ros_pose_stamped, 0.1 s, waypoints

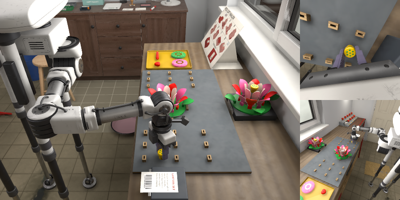R 633 -291 37, 1 -1 -100, 50 -87 1, 32. Base. Camera 628 -945 733, -4 82 -57, 100 3 -3
pose: {position: {x: 0.6333, y: -0.2907, z: 0.0370}, orientation: {x: 0.966, y: 0.258, z: 0.003, w: 0.005}}
gripper: {position: 0.0319}
base: {forward: 0.0000, left: 0.0000, turn_left: 0.000}

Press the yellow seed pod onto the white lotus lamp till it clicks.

pose: {position: {x: 0.6334, y: -0.2898, z: 0.0483}, orientation: {x: 0.966, y: 0.258, z: 0.004, w: 0.002}}
gripper: {position: 0.0000}
base: {forward: 0.0000, left: 0.0005, turn_left: -0.001}
